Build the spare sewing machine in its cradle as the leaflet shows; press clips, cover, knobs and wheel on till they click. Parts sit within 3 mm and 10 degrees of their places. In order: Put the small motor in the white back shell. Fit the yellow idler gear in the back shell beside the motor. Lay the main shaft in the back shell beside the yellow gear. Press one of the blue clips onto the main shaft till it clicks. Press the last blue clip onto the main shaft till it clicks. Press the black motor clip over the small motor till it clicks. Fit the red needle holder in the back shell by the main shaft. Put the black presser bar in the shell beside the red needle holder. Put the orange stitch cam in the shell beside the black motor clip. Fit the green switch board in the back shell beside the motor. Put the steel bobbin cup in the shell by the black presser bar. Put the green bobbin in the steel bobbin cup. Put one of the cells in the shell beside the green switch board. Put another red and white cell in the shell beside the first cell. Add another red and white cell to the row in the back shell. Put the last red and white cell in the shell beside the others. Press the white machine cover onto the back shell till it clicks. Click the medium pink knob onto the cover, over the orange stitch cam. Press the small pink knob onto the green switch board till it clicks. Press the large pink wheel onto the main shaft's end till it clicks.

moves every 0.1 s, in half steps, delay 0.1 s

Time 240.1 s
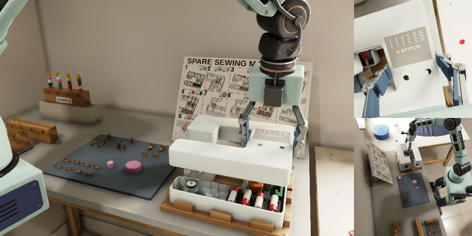C522 R551579395507598518592501462094e476466355

R498548501
R498534501
R498518501
R499510498
R499512498
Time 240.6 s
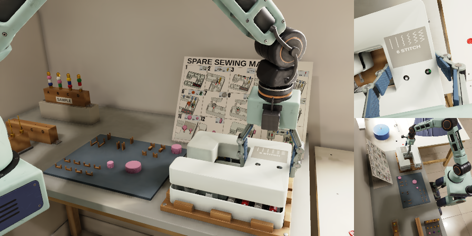C522 R551589395507598518592501461094e480469355

R500514500
R500512500
hold
hold
R500504500500500500510
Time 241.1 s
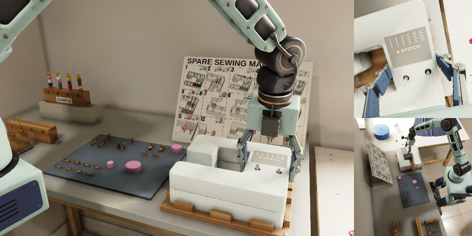C522 R551592395507598519592501462094e481471355

hold
hold
hold
hold
R500500500
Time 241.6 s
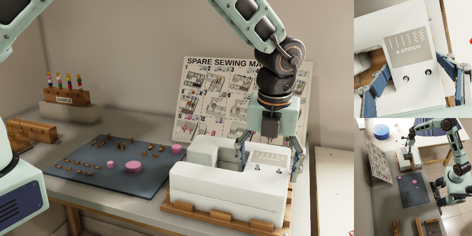C522 R551592395507598519592501462104e481471355

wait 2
R500478500
R498458501
R487456510496500502500
R470466521491500504500
R447480539483500507500e476476542
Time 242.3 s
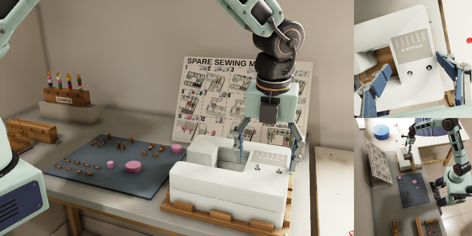C522 R547583398505599514592501461104e476466358

R431490548478500509500
R433500547478500509500
R446508537484500509500
R469514519491500506500
R491516506
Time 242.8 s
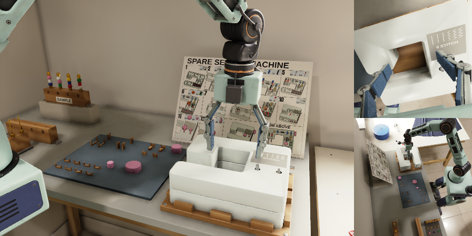C522 R533584407499600500592501461104e472463370

R498516501
R500514500
R500514500
R500520500
R500528500
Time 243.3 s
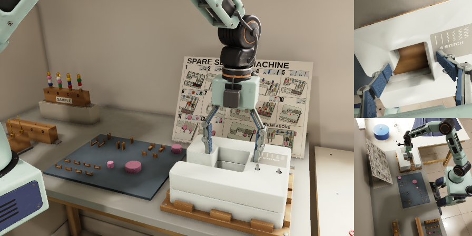C522 R533587407499600500592501461105e473464370

R498534501499500503497
R498534501499500503505
hold
hold
hold
hold
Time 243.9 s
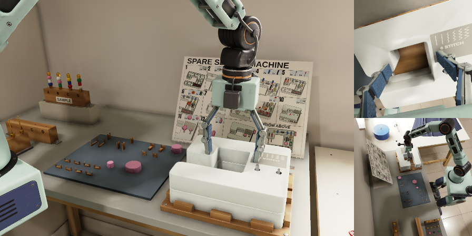C522 R533587407499600500592501461105e474464371

R498518501498500501510
R500498500498500501505
R501466502
R496434506
R479436528500504500500
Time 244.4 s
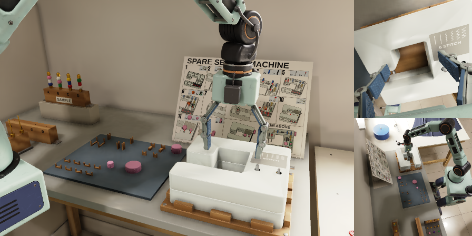C522 R532580408499600499592501461111e470461370

R462456555500508500460
R450482572500510500460
R443502577500512500460
R441514578501512502460
R442516580501512502464
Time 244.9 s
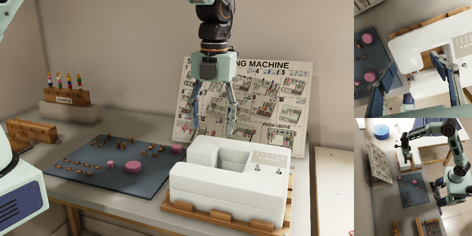C522 R519576427499600499588501452066e463458379

R442520580500514500500
R443520577500514500500
R443524577501512502500e497512540
R447530576503510501500e500516541
R457546563502510499500e503524544
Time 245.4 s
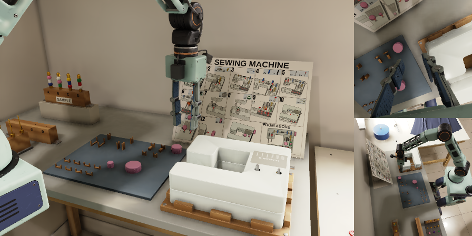C522 R504582448498600499582501442044e461461391

R469558545500508500500
R486558525
R499546507
R500524500
R500506500
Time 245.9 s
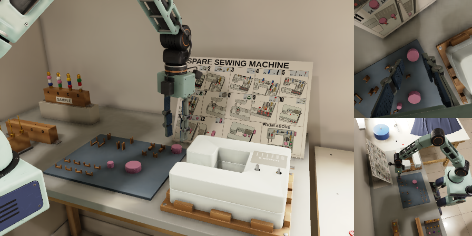C522 R499595454498600499579501439044e464467399

hold
hold
R500518500
R498534501
R498538501
R500530500
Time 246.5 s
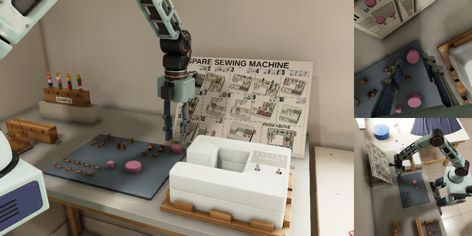C522 R499600455498600499579501439044e466470401

R500520500
R500514500
hold
hold
R500500500500500500475
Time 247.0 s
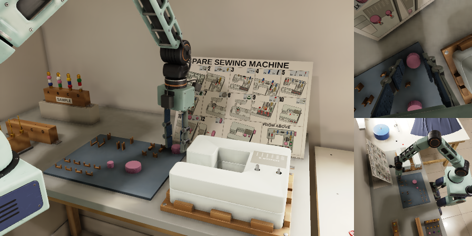C522 R499604454498600499579501439044e467471402

hold
hold
hold
hold
hold
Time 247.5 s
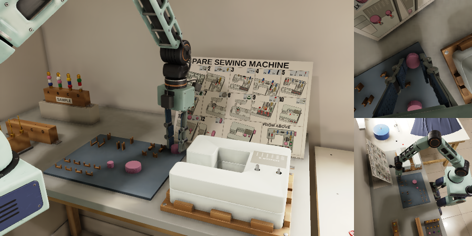C522 R499604455498600499579501439030e467472402

hold
hold
R500488500
R501472497
R504454490500502500500
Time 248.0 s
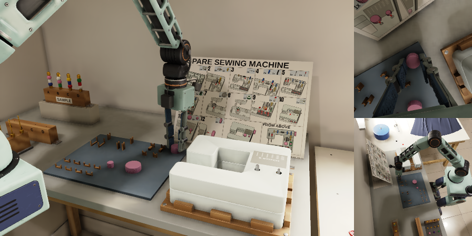C522 R499601454498600499579501439030e466470401

R510442481
R518430465500502500500
R527424450500502500500
R536430440
R541442431499504503500
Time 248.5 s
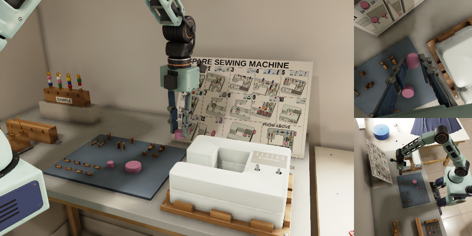C522 R504584445499600500578501438030e461459389

R548458426
R555468423498504501500
R561478423499504498500
R563484420499504498500
R561488421e519504462
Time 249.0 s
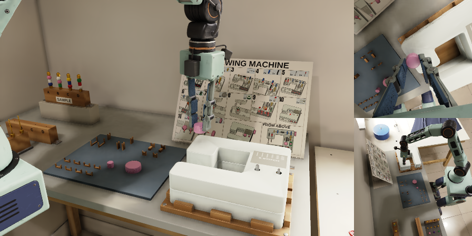C522 R521574422498600500576501435030e462456378

R561492423500502500500
R563494420500504500500
R561496423
R560498424498502501500
R556504430498502501500
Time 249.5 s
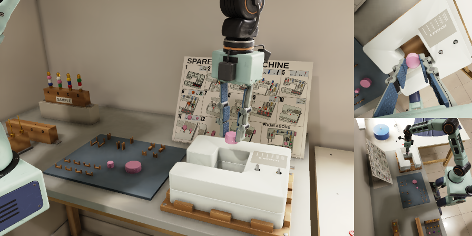C522 R536572403498600500574502433030e469459368

R545506445499502498500
R530508462
R516504481
hold
hold
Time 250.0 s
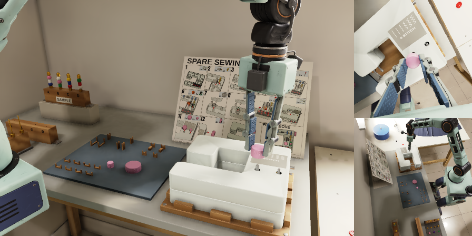C522 R545573392498600500574502432030e472462365

hold
R500520500
R501538502498500501500
R501534502
R500520500
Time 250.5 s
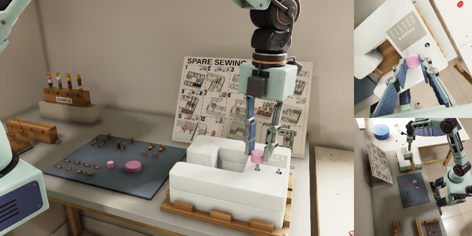C522 R544579392498600499574501433030e474464366

R497516499
R500520500
R501514502
hold
hold
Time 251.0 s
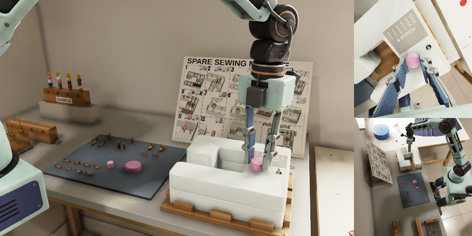C522 R544582392498600499574501432030e475465366

R501506502501500502510
hold
hold
hold
hold
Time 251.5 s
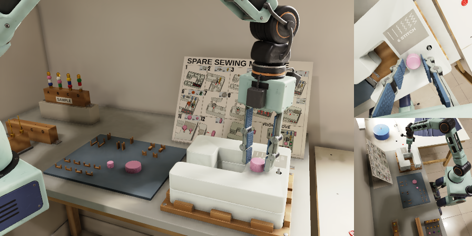C522 R544583392497600499574502432040e476466366

hold
hold
R500478500
R499460498
R499468498501500497500
R500490500
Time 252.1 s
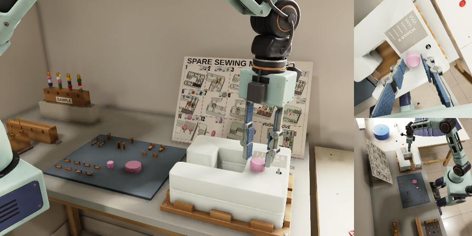C522 R544577392498600499574501432040e473463366

hold
hold
R498500501501500502472
hold
R500500500500500500500
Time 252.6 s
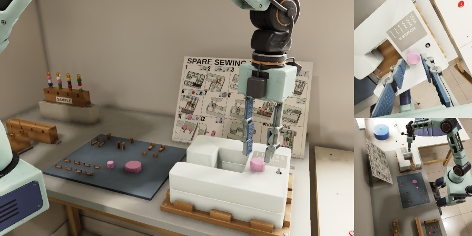C522 R544577392498600500574502432030e473463366

hold
hold
hold
R500506500
R500520500
R500526500
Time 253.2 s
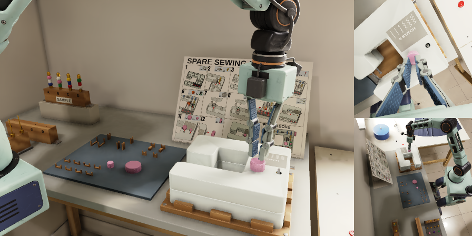C522 R544578392498600500574501432012e474464366

R499522498
R500522500
R500528500
R500532500
hold
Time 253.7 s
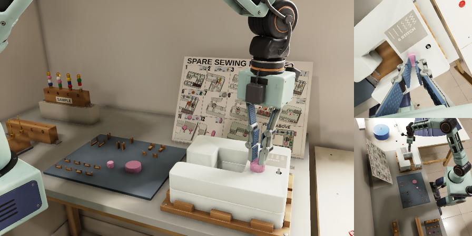C522 R544580392499600500574501432012e475464366

hold
R500514500
R498494501
R485468506
R469446515500502500500
R438458528500504500500
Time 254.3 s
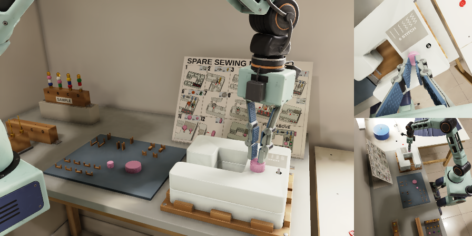C522 R542575393498600500574502432012e470460366

R414490539500506500518e448458506
R403510544500506500500
R402518545500506500500
R402522545501506502500
R403524544501506502500
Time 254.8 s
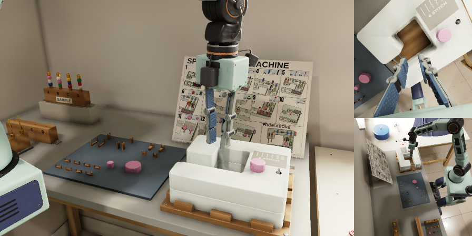C522 R518575404499600500570501428030e456451370

R405524543501506502500
R403526544501506502500
R403526544500506500500
R403526544500506500500
R403526544501506502500
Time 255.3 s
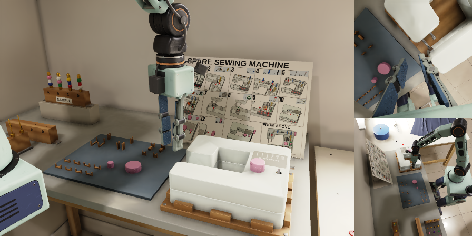C522 R491581416499600500565500424030e446447376

R405526543501504502500
R405526543501504502500
R405528543501504502500
R409532542501504502500
R417532540501504502500
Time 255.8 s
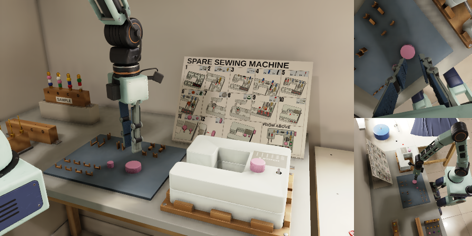C522 R465589428499600500562501421030e440447385

R435528531
R454524521
R478514509
R494504502
hold
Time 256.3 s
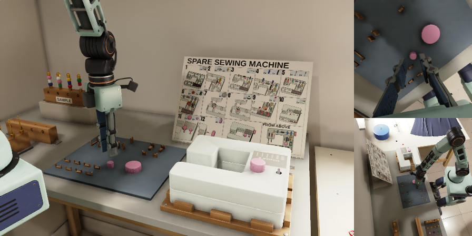C522 R452595434498600500561501421030e439449392

R500500500
R500502500
R500518500
R498534501
R498536501
